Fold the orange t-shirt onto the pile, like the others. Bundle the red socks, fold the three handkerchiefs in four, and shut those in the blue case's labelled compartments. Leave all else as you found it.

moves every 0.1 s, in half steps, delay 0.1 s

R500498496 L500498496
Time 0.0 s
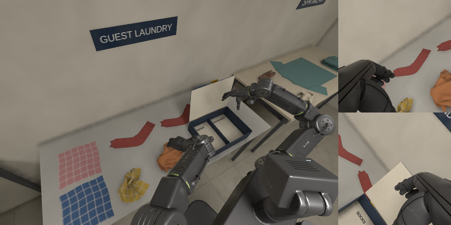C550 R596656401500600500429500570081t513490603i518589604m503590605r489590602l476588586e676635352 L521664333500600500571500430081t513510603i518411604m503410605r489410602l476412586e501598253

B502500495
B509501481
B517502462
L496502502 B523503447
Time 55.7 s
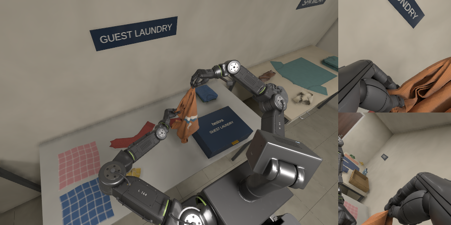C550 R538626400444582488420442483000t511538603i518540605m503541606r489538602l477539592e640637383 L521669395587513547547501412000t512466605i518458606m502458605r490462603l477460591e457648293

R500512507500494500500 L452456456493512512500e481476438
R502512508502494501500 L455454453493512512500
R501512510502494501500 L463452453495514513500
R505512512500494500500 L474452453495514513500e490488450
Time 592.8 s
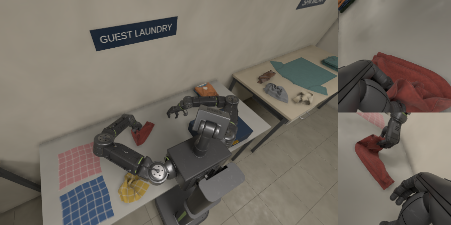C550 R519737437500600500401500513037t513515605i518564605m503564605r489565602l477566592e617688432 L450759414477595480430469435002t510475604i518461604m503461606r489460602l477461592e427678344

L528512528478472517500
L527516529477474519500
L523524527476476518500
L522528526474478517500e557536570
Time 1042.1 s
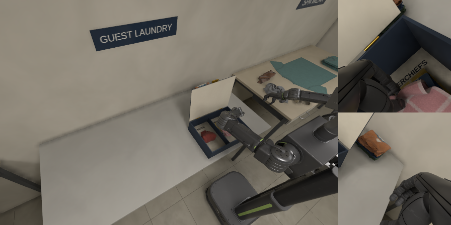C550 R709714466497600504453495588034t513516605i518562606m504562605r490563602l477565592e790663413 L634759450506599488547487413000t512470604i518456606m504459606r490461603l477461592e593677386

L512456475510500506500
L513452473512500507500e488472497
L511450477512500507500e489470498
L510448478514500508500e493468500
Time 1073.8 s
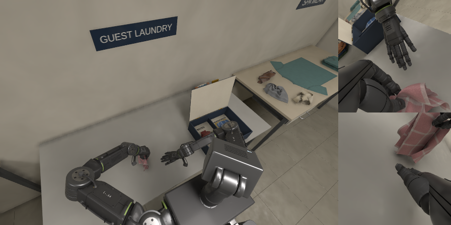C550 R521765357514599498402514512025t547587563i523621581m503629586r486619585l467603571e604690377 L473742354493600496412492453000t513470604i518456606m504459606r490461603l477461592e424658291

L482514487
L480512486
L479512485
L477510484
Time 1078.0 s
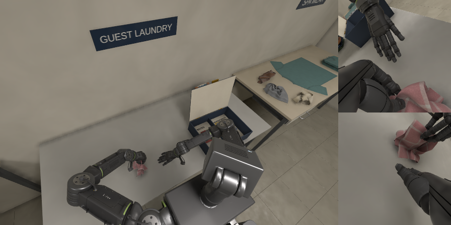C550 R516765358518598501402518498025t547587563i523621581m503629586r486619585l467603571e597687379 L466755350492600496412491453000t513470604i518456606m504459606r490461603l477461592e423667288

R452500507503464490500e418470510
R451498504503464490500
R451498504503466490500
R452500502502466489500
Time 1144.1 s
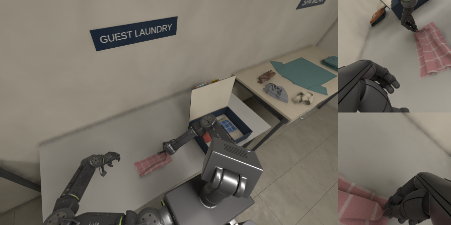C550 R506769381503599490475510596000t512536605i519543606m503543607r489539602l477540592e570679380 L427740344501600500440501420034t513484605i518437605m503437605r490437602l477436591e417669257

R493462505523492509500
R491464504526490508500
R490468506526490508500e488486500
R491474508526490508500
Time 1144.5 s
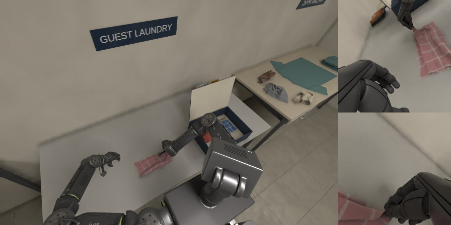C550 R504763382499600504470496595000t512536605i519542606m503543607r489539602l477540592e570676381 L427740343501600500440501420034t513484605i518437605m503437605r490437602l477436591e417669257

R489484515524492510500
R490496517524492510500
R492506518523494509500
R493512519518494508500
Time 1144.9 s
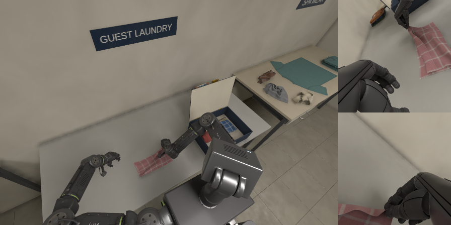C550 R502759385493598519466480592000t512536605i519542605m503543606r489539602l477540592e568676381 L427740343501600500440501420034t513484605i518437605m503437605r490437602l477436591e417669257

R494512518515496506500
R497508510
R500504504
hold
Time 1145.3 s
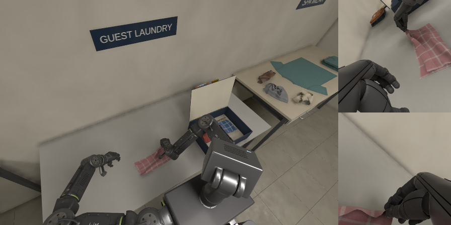C550 R500761388489595528464470588000t512536605i519542605m503543606r489539602l477540592e567679380 L427740344501600500440501420034t513484605i518437605m503437605r490437602l477436591e417669257

hold
R503498499
L504500500t500502500i500498500m500498500r500497500l500497500
R504496498499496502500 L515502506500498500500t500503500i500497500m500497500
R504494498495492504500 L528508512498494499500
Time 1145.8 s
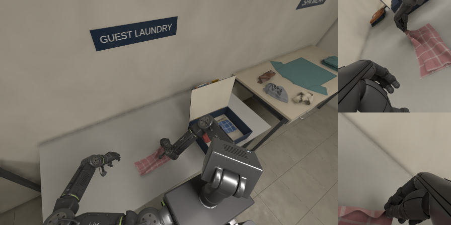C550 R500761388489595528464470588000t512536605i519542605m503543606r489539602l477540592e568679380 L427740344501600500440501420037t513485605i518436605m503436605r490435602l476434592e417669258

R505490496492488507500 L540512519498488496500
R506490497487484506500 L547514523498482496500
R506488494486482508500e550498510 L553516528497480494500
R506488494486480508500e558508508 L556518530497478494500
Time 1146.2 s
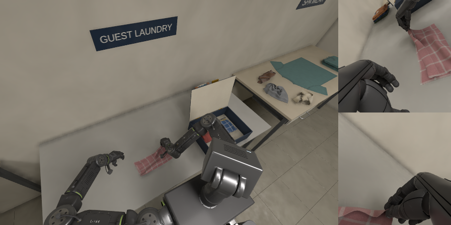C550 R500760388484596522458473587000t512536605i519542605m503543606r489539602l477540592e571677381 L433742347502600499447500415040t513487605i518434605m503435605r490434602l476433592e417670260

R506488494485480510500e561512506 L559518530497478494500
R506488494485480510500e553502505 L559518530497478494500
R506486494485482510500 L558518531498478492500
R504486493485482510500 L558518531498476492500e506496550
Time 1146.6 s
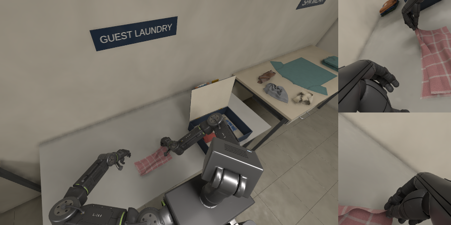C550 R501758386477597511449478583000t511536605i519542605m503543606r489539602l477540592e581678382 L444746352507600497458500409040t513487605i518434605m503434605r490434602l476433592e418670266

R504486493485482510500 L555518532499474490500
R504486493482482511500 L555516532497472489500
R504486493482484511500 L554516531498472487500
R505486496482484511500 L550516529498472487500
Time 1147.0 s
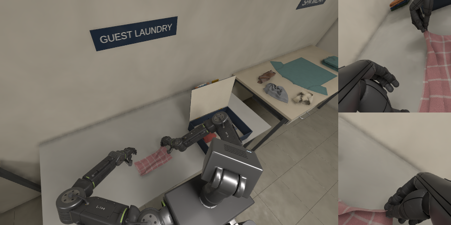C550 R501756385471596499442483579000t511536605i519542605m503543607r489539602l477540592e587676383 L453749358514599497473500404040t513487605i518434605m503434605r490434602l476433592e419670275

R503486495485486510500 L545514526499476490500
R503488495489490507500 L538510522498482492500
L524506514
hold
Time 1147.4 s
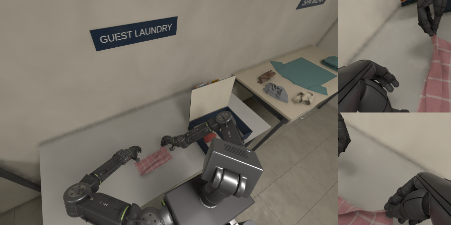C550 R501754384466593488436486576000t511536605i519542605m503543607r489539602l477540592e592675383 L461752363520598497487500401040t513487605i518434605m503434605r490434602l476433592e421674280

L504500500501498498500
hold
hold
hold
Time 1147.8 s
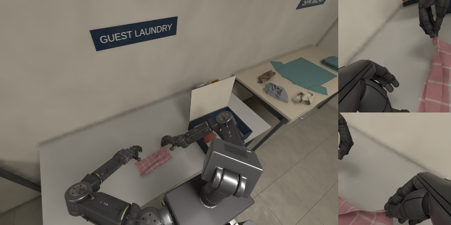C550 R501754384466593488436487576000t511536605i519542605m503543607r489539602l477540592e593674383 L462752364521598498488500401040t513487605i518434605m503434605r490434602l476433592e421675281

hold
hold
R499500497
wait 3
L509500501500498500500
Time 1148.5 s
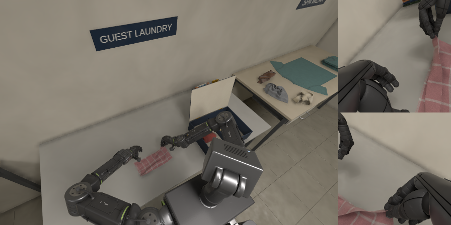C550 R501754384466593488436487576000t511536605i519542605m503543607r489539602l477540592e592675383 L462752364521598498488500401040t513487605i518434605m503434605r490434602l476433592e421675281

L517500503501494498500
L527502506503490495500
L531502506504486493500
L534504508504484493500
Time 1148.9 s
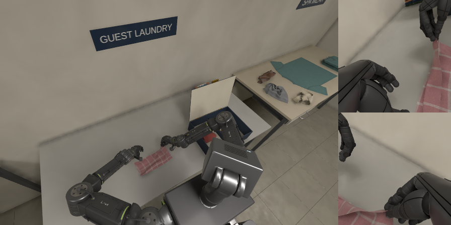C550 R501754384466593488436487576000t511536605i519542605m503543607r489539602l477540592e592675383 L465752365523597500493502400040t513487605i518434605m503434605r490434602l476433592e422678281

L534502508505484491500
L536504509505484491500
L536504509505484491500
L536504509503482490500
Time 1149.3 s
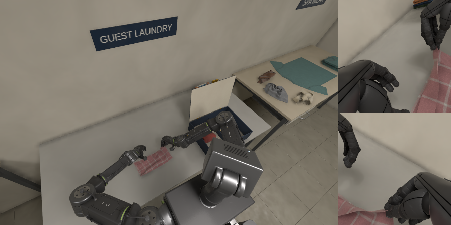C550 R501754384466593488436487576000t511536605i519542605m503543607r489539602l477540592e592675383 L471753366528596504502504400040t513487605i518434605m503434605r490434602l476433592e423683281

L536502509503482490500
L538502510505484491500e516530509
L538504510504484493500
L538504510504484493500
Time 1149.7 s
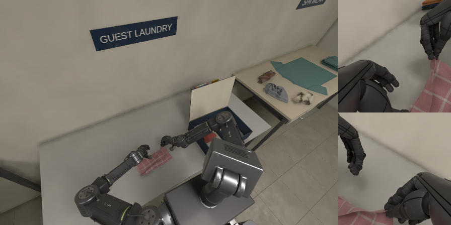C550 R501754384466593488436487576000t511536605i519542605m503543607r489539602l477540592e592675383 L477753369532594509512505401040t513487605i518434605m503434605r490434602l476433592e425689282

L536504509505484491500
L536504509505484491500
L534506508505484491500
L533510507503486495500
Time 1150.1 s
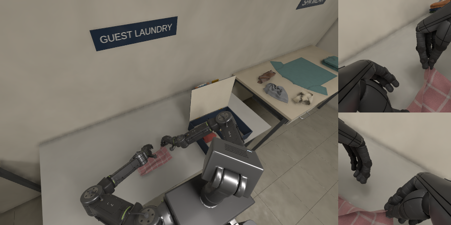C550 R501754384466593488436487576000t511536605i519542605m503543607r489539602l477540592e592675383 L483754371536592515522507403040t513487605i518434605m503434605r490434602l476433592e429695283

L532514509502492497500
L527520509501496498500
L526524508
L518528506
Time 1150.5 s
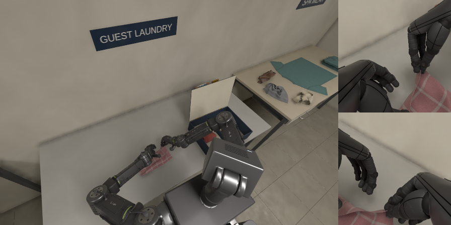C550 R501754384466593488436487576000t511536605i519542605m503543607r489539602l477540592e592675383 L489757373537591517527507404040t513487605i518434605m503434605r490434602l476433592e433700285

L514530504
L508532502
L506534501
L500532504
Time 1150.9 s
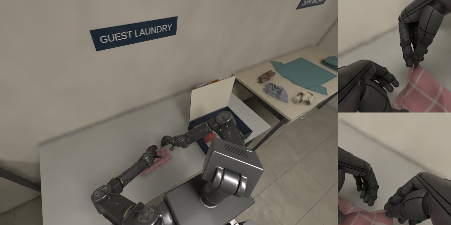C550 R501754384466593488436487576000t511536605i519542605m503543607r489539602l477540592e592675383 L491763374537591517527507404040t513487605i518434605m503434605r490434602l476433592e436704286

L494526506e508506509
L490518510e505498512
L485510514
L484506516
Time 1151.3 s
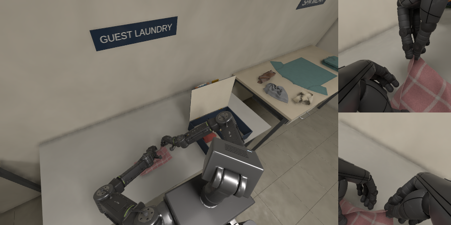C550 R501754384466593488436487576000t511536605i519542605m503543607r489539602l477540592e592674383 L489768376537591517527507404040t513487605i518434605m503434605r490434602l476433592e438706288

L484502516
L490498510
hold
hold
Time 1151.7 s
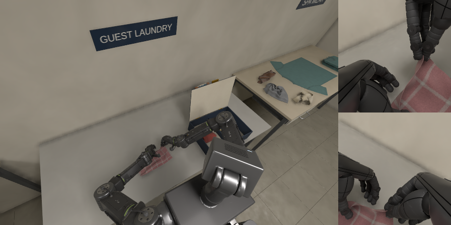C550 R501754384466593488436487576000t511536605i519542605m503543607r489539602l477540592e592675383 L487768378537591517527507404040t513487605i518434605m503434605r490434602l476433592e438705289

hold
L498502499499498502500
L497504498499498506500
L495506497497498510500
L493504496496496514500
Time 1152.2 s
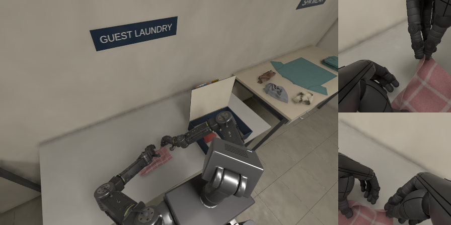C550 R501754384466593488436487576000t511536605i519542605m503543607r489539602l477540592e592675383 L487769378534592517528507404040t513487605i518434605m503434605r490434602l476433592e438705289

L492504498495496516500
L492506498494496518500
L492508498494496518500
L490506497494494518500
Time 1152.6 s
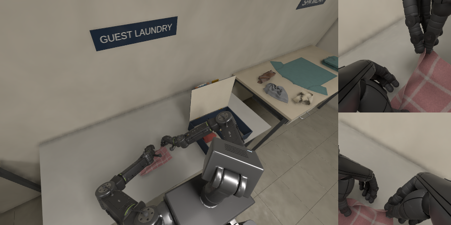C550 R501754384466593488436487576000t511536605i519542605m503543607r489539602l477540592e592675383 L485770378526595515530507405040t513487605i518434605m503434605r490434602l476433592e439705290

L490506494494494518500
L491504492494496518500
L489504491494496518500
L488504493495496516500
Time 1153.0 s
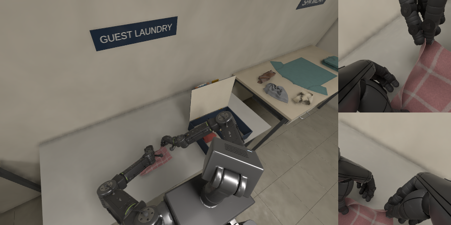C550 R501754384466593488436487576000t511536605i519542605m503543607r489539602l477540592e592675383 L483771377515598512532507405040t513487605i518434605m503434605r490434602l476433592e440705292

L488504493495496516500
L489504491494496518500e503494515
L489502491493496517500
L487502490494496515500
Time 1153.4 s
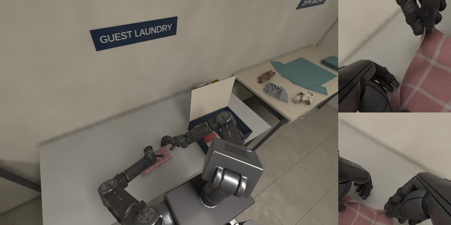C550 R501754384466593488436487576000t511536605i519542605m503543607r489539602l477540592e592675383 L480772376503600509534507406040t513487605i518434605m503434605r490434602l476433592e441705294

L487500490494496515500
L485500489495494513500
L486500488495494513500
L485500487495494513500
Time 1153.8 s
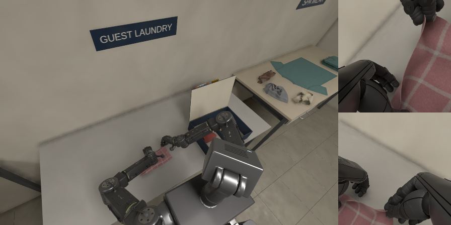C550 R501754384466593488436487576000t511536605i519542605m503543607r489539602l477540592e592675383 L477773374496600506536507407040t513487605i518434605m503434605r490434602l476433592e441705295

L485500487495494513500
L484500488495494513500
L485500489495494513500
L485500489495496513500
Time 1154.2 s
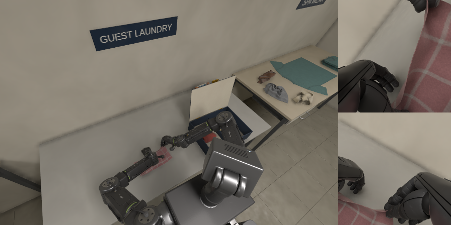C550 R501754384466593488436487576000t511536605i519542605m503543607r489539602l477540592e592675383 L474773372487599502539507408040t513487605i518434605m503434605r490434602l476433592e441705295

L487500490496496511500
L489500491497496510500
hold
hold
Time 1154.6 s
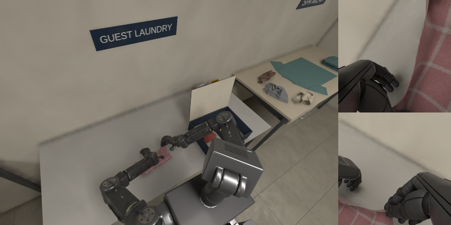C550 R501754384466593488436487576000t511536605i519542605m503543607r489539602l477540592e592675383 L471773371481598500541507409040t513487605i518434605m503434605r490434602l476433592e442705296

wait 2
L499498495
L493498492
L488498489499498502500
L486498488
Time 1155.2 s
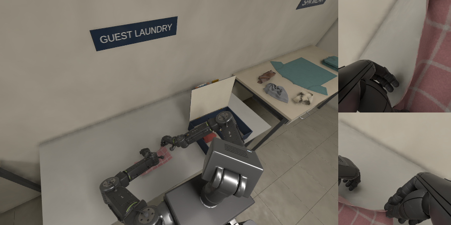C550 R501754384466593488436487576000t511536605i519542605m503543607r489539602l477540592e592675383 L471773370481598500541507409040t513487605i518434605m503434605r490434602l476433592e441705295

L485498487499498502500
L485500487499498502500
L486500485499498502500
L484500484498496503500
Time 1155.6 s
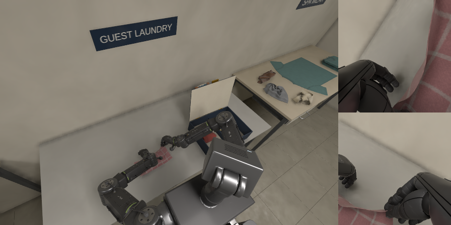C550 R501754384466593488436487576000t511536605i519542605m503543607r489539602l477540592e592675383 L468773368480598499542507409040t513487605i518434605m503434605r490434602l476433592e440704293

L484498484
L483498486e491490495
L483498486499498502500
L483498486
